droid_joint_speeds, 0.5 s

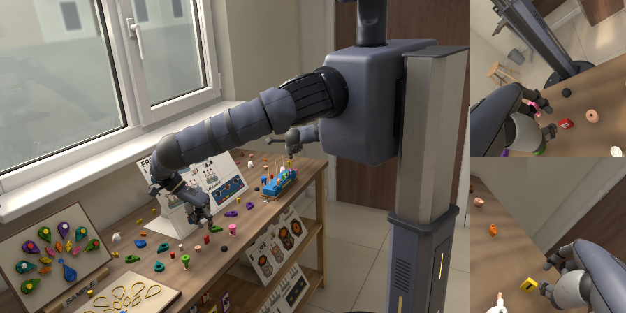R joints 40 28 -62 77 -9 -82 96, 629 -270 794, 23 -23 -95, 68 -66 33, 0, tips 16 45 122, 21 77 126, 6 36 72, -9 33 68, -20 34 62. L joints 64 51 -93 67 116 -90 -135, 428 344 801, -7 -5 -100, 81 58 -9, 0, tips 17 -45 122, 21 -77 126, 5 -36 72, -9 -33 68, -19 -33 63. Torso joints 735. Base. Camera -518 847 1443, 76 -54 -36, -60 -79 -10

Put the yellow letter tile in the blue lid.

[-0.05, -0.05, -0.03, -0.18, -0.07, 0.22, 0.05, 1.00, 0.000, 0.000, 0.000, 0.000, 0.000, 0.000, 0.000, 0.000, 0.000, 0.000, 0.000, 0.000, 0.000, 0.000, 0.000, 0.00, 0.00, 0.00, 0.00, 0.00, 0.00, 0.00, 1.00, 0.000, 0.000, 0.000, 0.000, 0.000, 0.000, 0.000, 0.000, 0.000, 0.000, 0.000, 0.000, 0.000, 0.000, 0.000, 0.000, 0.000, 0.000, 0.000]
